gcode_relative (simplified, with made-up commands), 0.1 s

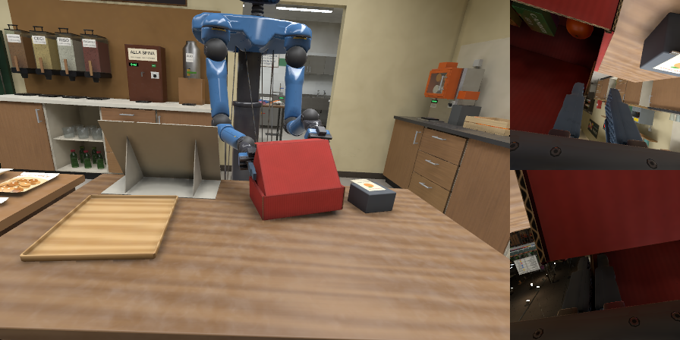R 710 -124 121, 97 -1 -23, 3 100 8, 9. L 648 156 174, 85 -4 -52, 1 100 -5, 28. Base. Camera 1532 -338 424, -92 23 -32, 22 97 6

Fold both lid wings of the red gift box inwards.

T1 G91 G1 X0.0 Y0.0 Z0.0 A0.0 B0.0 C0.0 S0.0
T2 G91 G1 X19.1 Y-1.9 Z14.1 A-0.8 B5.8 C-0.7 S0.3
